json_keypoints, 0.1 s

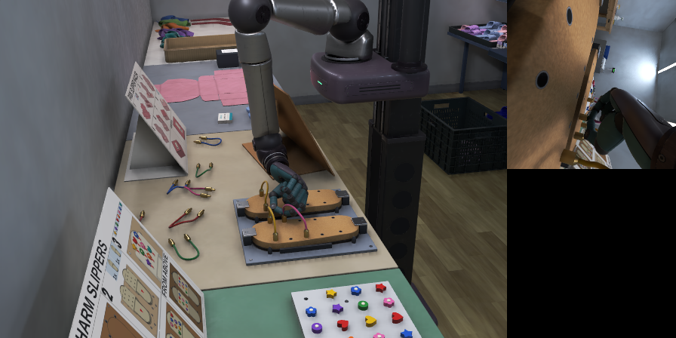R 310 356 55, 46 74 -49, -82 57 8, 0, tips 18 37 106, 19 51 108, 7 45 64, -10 43 57, -22 41 52. Base. Camera 495 1451 689, -10 -90 -42, -99 13 -4
{"arm": {"points": [254.5, 267.0, 113.5, 318.4, 349.9, 53.9, 302.1, 361.3, 55.5], "thumb": [17.6, 36.7, 106.4], "index": [19.2, 50.9, 107.7], "middle": [6.9, 44.9, 63.9], "ring": [-10.1, 42.5, 57.2], "little": [-21.7, 41.4, 51.7]}, "base": [0.0, 0.0, 0.000]}

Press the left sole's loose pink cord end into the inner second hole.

{"arm": {"points": [253.7, 267.0, 113.1, 317.7, 349.4, 53.0, 300.9, 361.1, 54.7], "thumb": [18.1, 39.2, 103.4], "index": [19.2, 52.4, 104.7], "middle": [5.9, 44.4, 68.4], "ring": [-10.1, 41.5, 61.2], "little": [-21.2, 40.4, 54.7]}, "base": [-0.1, 0.0, 0.000]}
